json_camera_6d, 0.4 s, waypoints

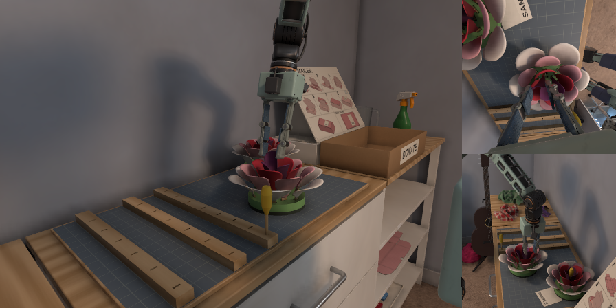R 101 -13 734, -13 99 7, 81 14 -56, 33. Base. Camera 1108, -3 -97 -25
{"arm": {"position": [0.101, -0.013, 0.734], "rotation": [0.567, 0.018, 0.823, 0.813, 0.144, -0.564], "gripper": 0.033}, "base": [0.000, 0.000, 0.000]}

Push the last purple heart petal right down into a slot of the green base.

{"arm": {"position": [0.107, -0.010, 0.731], "rotation": [0.559, 0.015, 0.829, 0.809, 0.208, -0.550], "gripper": 0.033}, "base": [0.000, 0.000, 0.000]}
